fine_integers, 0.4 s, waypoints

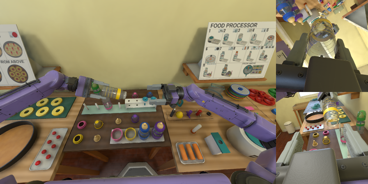R 429 -76 295, -1 100 0, 100 1 0, 85. L 459 154 295, 1 -93 -37, 70 -25 66, 57. Base. Camera 129 -3 641, 68 -2 -74, -4 -100 0
42908,-7619,29544,-11989,-12187,-12032,8518,45890,15386,29513,18316,7642,-5005,5730,0,0,0

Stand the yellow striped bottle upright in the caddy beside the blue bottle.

42804,-890,29468,-12056,-12174,-11967,8518,43000,7357,29280,14854,6289,-5988,5242,15,1,11
